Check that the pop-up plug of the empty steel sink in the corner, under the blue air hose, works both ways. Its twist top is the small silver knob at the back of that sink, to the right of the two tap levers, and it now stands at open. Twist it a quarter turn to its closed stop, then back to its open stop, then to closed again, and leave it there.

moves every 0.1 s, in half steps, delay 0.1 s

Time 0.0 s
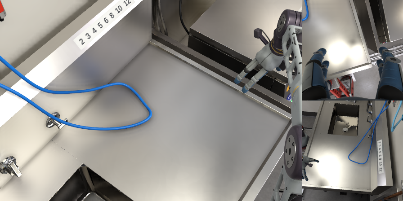C556 R583741435487598515581502558126t518426647i518574647m482574647r482426647e580673331

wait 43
R498500498
R485504495506494499500t500504500i500496500m500496500r500504500
R469506490512488498500t500507500i500493500m500493500r500507500
R449508480518482496500t500510500i500490500m500490500r500510500
R437510474522478496500t500510500i500490500m500490500r500510500
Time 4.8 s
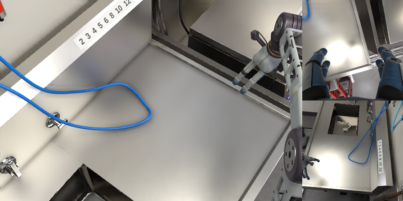C556 R579742434487597519578498563120t518432647i518568647m482568647r482432647e579672326

R424514467527474494500t500509500i500490500m500490500r500510500
R419516464530472496500t500507500i500489500m500489500r500510500
R416514458530470496500t500505500i500489500m500489500r500511500
R416514458530468496500t500505500i500489500m500489500r500511500
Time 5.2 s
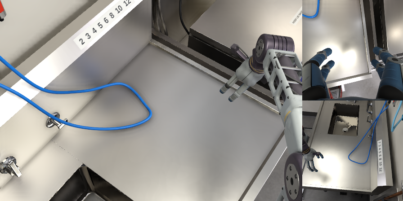C556 R563745428485593535565482574096t518443647i518555647m482555647r482444647e577670310

R415514454530468496500t500506500i500489500m500489500r500511500
R415514454530468496500t500507500i500489500m500489500r500511500
R415514452528468498500t500508500i500489500m500489500r500511500
R415514452528466498500t500509500i500489500m500489500r500511500
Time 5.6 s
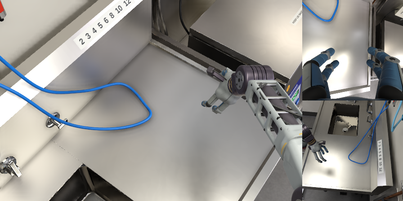C556 R546747419479584550546464581076t518450647i518542647m482542647r482457647e580671297

R414514450528466498500t500509500i500488500m500488500r500512500
R414514450528466498500t500509500i500489500m500489500r500511500
R412514449527466501500t500509500i500495500m500495500r500505500
R410514449527466501500t500509500i500496500m500496500r500504500
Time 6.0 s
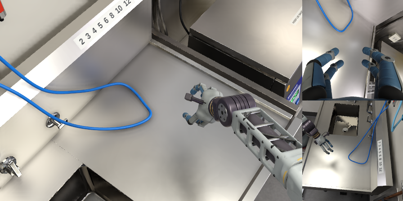C556 R528750409468574559526447580052t518461647i518529647m482529647r482470647e585672289

R408514450527466501500t500510500
R406514450526464499500t500504499i500491498m500491498r500509498
R404516448526464499500t500512496i500480493m500480493r500521493
R402516449525466501500t500503500i500501500m500501500r500499500
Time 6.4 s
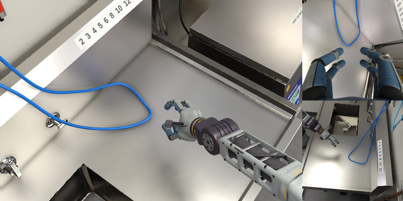C556 R510753399453562563507432573037t518471647i518524646m482524646r482476646e589672291

R402516451525468501500r500494502
R402516453525470501500i500511503m500511503r500489503
R399518456525472501500
R395518458525472501500
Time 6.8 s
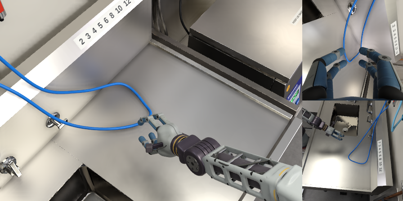C556 R491756390440551561493420560036t518474647i518526646m482526646r482475647e585671299

R392520463525472501500
R393522467525474503500
R391526478527476503500
R391526486527480505500
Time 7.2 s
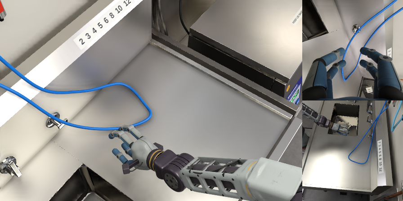C556 R469760383429540558484411543036t518474647i518526646m482526646r482474647e571671311

R389530498527484505500
R391530508528488506500
R402532522526492505500
R416530530524496505500
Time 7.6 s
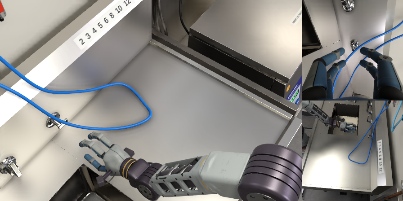C556 R447765383422527557483404523036t518474647i518526646m482526646r482474647e547676321

R434526534518498507500
R447524531513500505500
R465514528509502504500
R475512519507502503500
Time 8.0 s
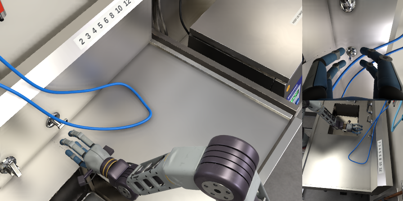C556 R434770389421518558486402511036t518474647i518526646m482526646r482474647e533682328

R488504513
hold
hold
hold
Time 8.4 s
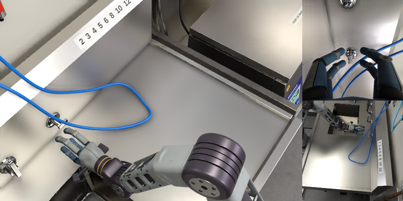C556 R432771391421516559487401509036t518474647i518526646m482526646r482474647e531684330

hold
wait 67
R488508509t500504500i500497500m500497500r500503500
R473514520t500505500i500495500m500495500r500505500
R463522530
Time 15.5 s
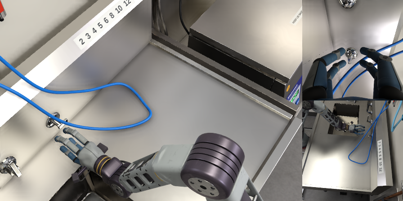C556 R429772393421516559487401509031t518477647i518524646m482524646r482476647e528685331

R464518534t500506498i500493498m500493498r500508498
R471518539t500501500i500499500m500499500r500501500
R481514539
R493510536t500498501
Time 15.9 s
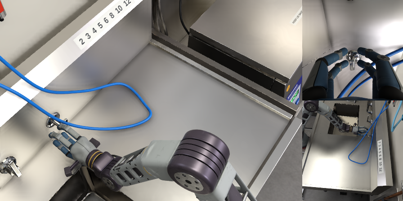C556 R423776401421516559488401509024t518480646i518521646m482521646r482480646e523690336

R500508531
R505502525
R506502521
R507500515
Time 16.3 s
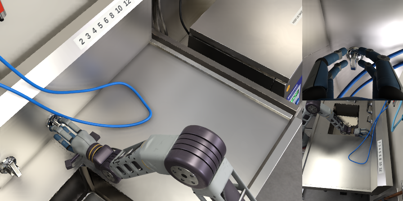C556 R424777406421516559488401509026t518479647i518521646m482522646r482479646e523691339

R506502511m500499500
hold
hold
hold
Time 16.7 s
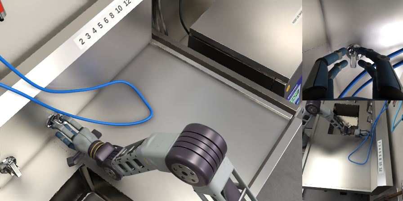C556 R425777407421516559487401509026t518479647i518521646m482521646r482479646e523691340

Rt500504500i500497500m500497500r500503500
Rt500505500i500496500m500495500r500505500
Rt500505500i500496500
Rt500505500i500496500m500495500r500505500
Rt500505500i500496500m500495500r500505500
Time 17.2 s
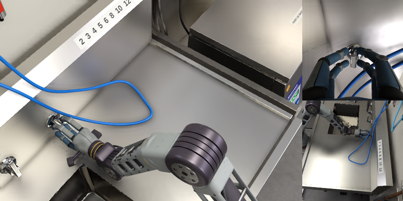C556 R425777407421516559487401509016t518485647i518517646m482517647r482484646e523691340

Rt500505500i500496500m500495500r500505500
Rt500505500i500496500m500500499r500505500
R500500500t500505500i500496500m500500499r500500499
Rt500505499i500495500r500500499
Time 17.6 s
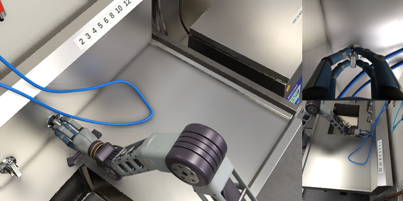C556 R425777407421516559487401509005t518491647i518513646m482517647r482487647e523691340

Rt500505500i500495500r500499500
Rt500505500i500495500
Rt500504500i500495500
Rt500505500i500494500m500500501
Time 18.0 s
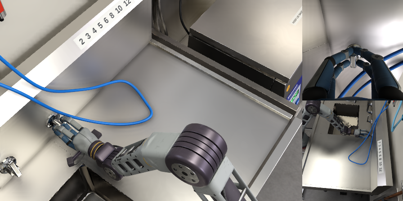C556 R425777407421516559488401509000t518496647i518509648m482517646r482485647e523691340

Ri500493499m500500501
Rt500504499i500492499m500499500
Rt500505498i500493497m500496499r500504499
Rt500512494i500483492m500486495r500514495
Rt500520489i500473484m500475489r500524488
Rt500525485i500466478m500469483r500531483
hold
Rr500530483
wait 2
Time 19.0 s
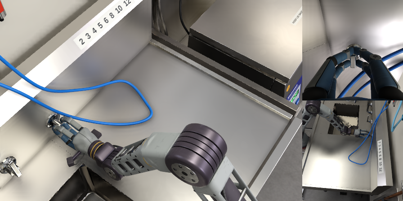C556 R424777407421515559488401509000t518498647i518507648m482514646r482488646e523691340

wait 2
R502500500525496481500
R502500500553490460500
R500498500572486444500
R500496500583484438500
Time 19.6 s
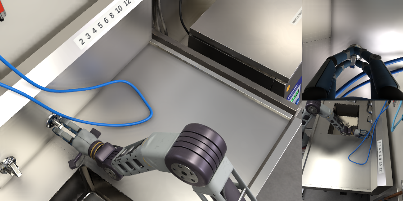C556 R425778407421516559466408479000t518498647i518507648m482513646r482487646e523691340

R500494500589484435500m500472485
R500496500589484435500
R498494498589482435500
R498494498589482435500
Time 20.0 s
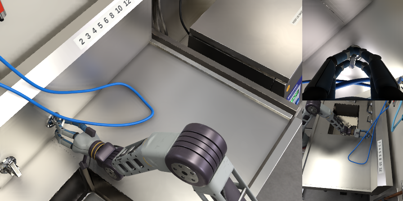C556 R425778408421516560440459432000t518498647i518507648m482512645r482486647e523691340

R495494497580484441500
R495496497569486449500
R495496495553488460500
R495496495539492471500
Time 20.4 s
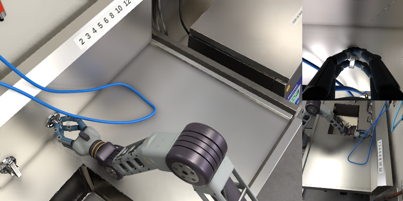C556 R426777408421516560442517420000t518498647i518507648m482511645r482485647e523691340

R495496495523494483500
R493496493509496494500
R493496493482502514500
R493498493454506534500
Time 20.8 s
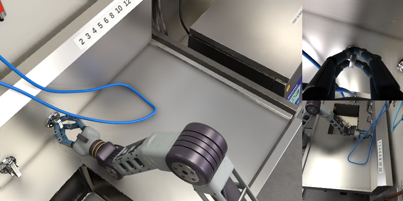C556 R425777408422515560443522421000t518498647i518507648m482511645r482484647e523691340

R494498493431510551500
R497498495420514559500
R498498498415516563500
R500500502413516565500
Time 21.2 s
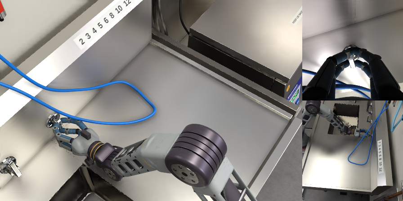C556 R424777407421516560440459431000t518498647i518507648m482512645r482486646e523691339

R500502502413516565500
R500504502413516565500m500472485
R500504500411516565500
R502504502413516565500
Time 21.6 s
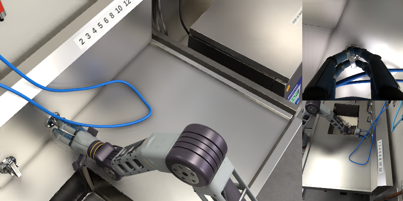C556 R424776407421515559466409478000t518498647i518507648m482514646r482488646e523691340

R502506500422514557500
R502506500432512549500
R502506500448510537500
R502508498463506526500
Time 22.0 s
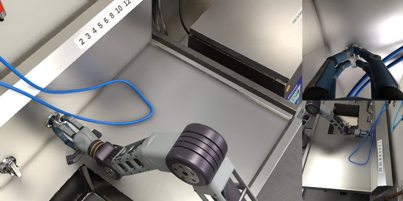C556 R424776408421515560500403524000t518498647i518507648m482515646r482488646e523691340

R502508498478504513500
R502508498489502504500
R502508498
hold
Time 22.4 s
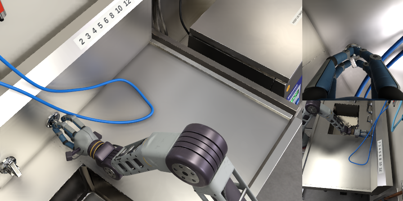C556 R424776408421515560507406533000t518498647i518507648m482516646r482489646e523691340

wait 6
R502508498523496481500
R502508498549490459500
R502506498570486445500
R502502498579484439500
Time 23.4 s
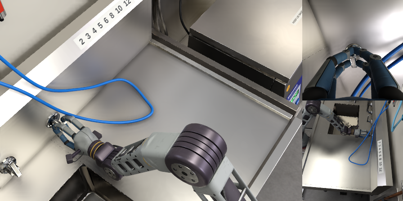C556 R425777408421515559489401511000t518498647i518507648m482514646r482488646e523691340

R502498500585484435500
R500496500587484435500
R500496500587484435500
R498496500587484435500
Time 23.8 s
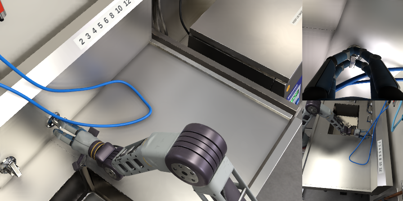C556 R425777407421516559451425455000t518498647i518507648m482512645r482486647e523691340

R498494498587484435500
R498494498587484437500
R495494497578484443500
R495494497567486449500
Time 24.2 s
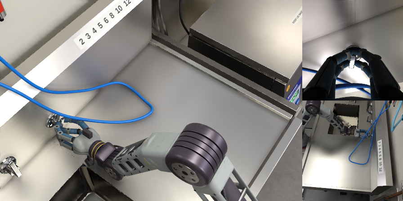C556 R425777408421516560438489422000t518498647i518507648m482511645r482485647e523691340

R495496497551488461500
R495496497537492472500
R495496495521494485500
hold
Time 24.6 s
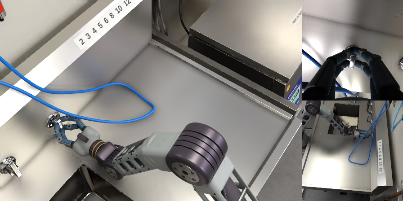C556 R426777408422516560445528421000t518498647i518507648m482511645r482484647e523691340

hold
R493496493502498498500
hold
hold
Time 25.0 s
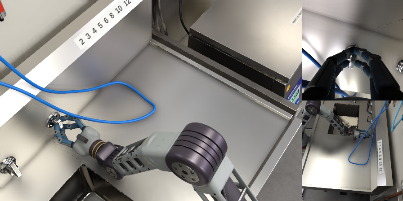C556 R426777408422516560446530421000t518498647i518507648m482510645r482484647e523691340

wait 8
R500500500500500500500
hold
hold
Rr500534482
R500500500500500500500
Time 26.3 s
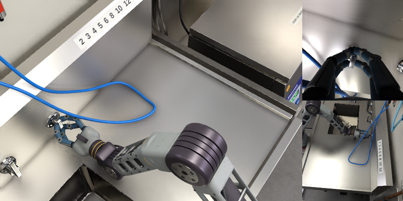C556 R426777408422516560445529422000t518498647i518507648m482511645r482484647e523691340

hold
hold
hold
R497498495493498506500t500523486i500467479
R492498491482500514500t500513491i500477486m500481491r500524489
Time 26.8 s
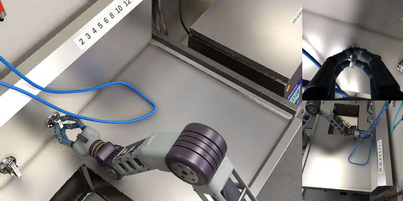C556 R426777409422515561445528422000t518498647i518507648m482512645r482485647e523691340

R493498493475502517500t500495497i500497495m500497498r500507496
R495498495475502517500t500482499i500513498m500509501r500495499
R497498496479502517500t500482500i500515500m500511501r500493500
R500498498482504514500m500512502r500493500
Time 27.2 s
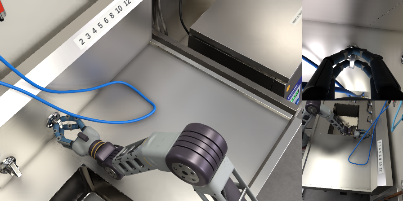C556 R425777408421516559441508420008t518487646i518511645m482515645r482482646e523691340

R502500498489502508500m500506501r500495500
R505500497m500501500r500496500
R511502492
R513500485
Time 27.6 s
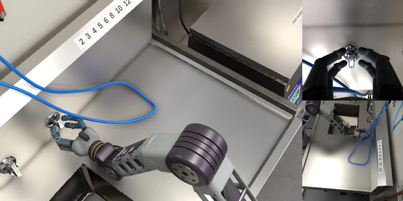C556 R425777407421515559440500420027t518478646i518521647m482523647r482476646e524691340

R507500476r500500501
R502500469r500501500
R491502459r500502500
R486504452r500502500
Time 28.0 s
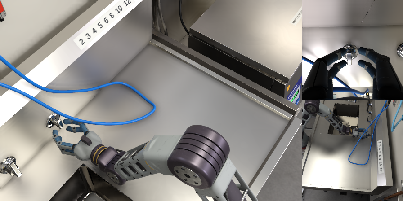C556 R427777402421515559440500420027t518478646i518521647m482522646r482476647e524690337

R484504444
R491500438498500498500t500498500i500503500m500502500r500499500
R507494433495496495500t500494500i500506500m500506500r500495500
R523486434492494491500t500491500i500509500m500509500r500491500
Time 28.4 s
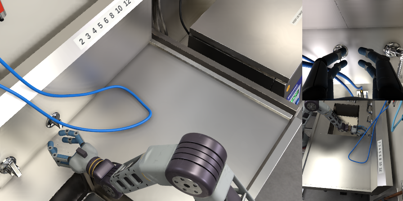C556 R424777390421517559440500420030t518477646i518523647m482523646r482477647e524688330

R542472438490492490500t500490500i500511500m500511500r500489500
R553460440487492488500t500490500i500511500m500511500r500489500
R557450449490492490500
R549446459493494493500
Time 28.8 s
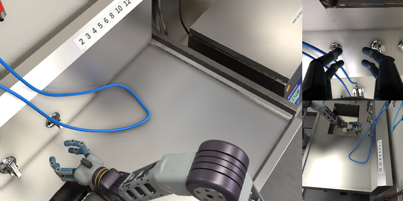C556 R433771377420526553444498417053t518465646i518535647m482535646r482465647e540678322

R535454472495496497500
R523466481496498499500
R511484492498498500500
hold
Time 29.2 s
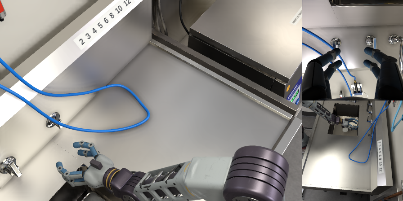C556 R440763372419529550447496416058t518463646i518537647m482537646r482463647e551674317

hold
hold
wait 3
R498500498
hold
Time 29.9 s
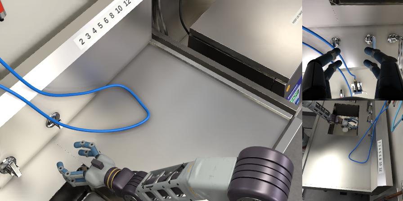C556 R440763372418529550447496415058t518463646i518537647m482537646r482463647e551674317

hold
hold
hold
hold
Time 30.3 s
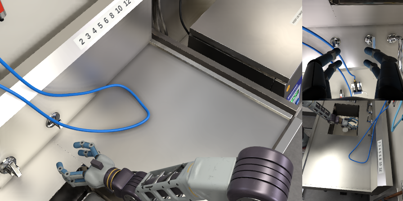C556 R440763372418529550447496415058t518463646i518537647m482537646r482463647e550674317

hold
hold
hold
hold
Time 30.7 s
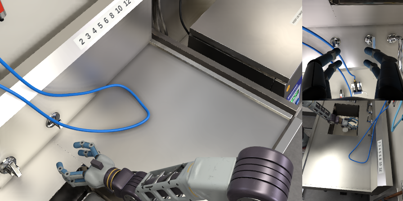C556 R440763372418529550447496415058t518463646i518537647m482537646r482463647e550674317

hold
hold
hold
hold
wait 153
done
